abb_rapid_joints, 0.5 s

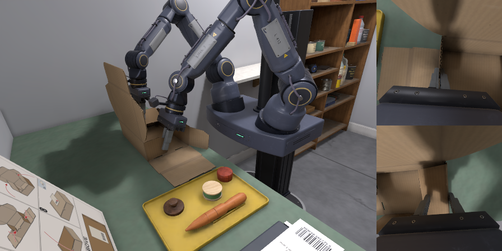R joints 2 28 7 100 -29 50 21, 489 -210 856, 12 3 -99, 2 -100 -3, 47. L joints -43 44 -19 105 -37 26 60, 497 19 818, 40 1 -92, 1 -100 0, 2. Torso joints 417. Base. Camera 767 625 1205, -47 -77 -43, -83 55 -6
T_ROB_R: MoveAbsJ [1.7,28.0,6.7,100.1,-29.2,50.0,20.6], vmax, fine, tool0;
T_ROB_R: g_MoveTo 47.1;
T_ROB_L: MoveAbsJ [-43.2,44.3,-19.4,104.6,-37.0,25.9,59.5], vmax, fine, tool0;
T_ROB_L: g_MoveTo 2.4;
Set_torso [417.2];
Set_base [0.0,0.0,0.0];

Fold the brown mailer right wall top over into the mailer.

T_ROB_R: MoveAbsJ [1.6,27.6,6.4,100.5,-29.3,49.5,20.6], vmax, fine, tool0;
T_ROB_R: g_MoveTo 46.1;
T_ROB_L: MoveAbsJ [-43.5,44.0,-19.6,104.8,-37.1,25.8,59.7], vmax, fine, tool0;
T_ROB_L: g_MoveTo 0.3;
Set_torso [415.6];
Set_base [0.1,0.2,0.1];
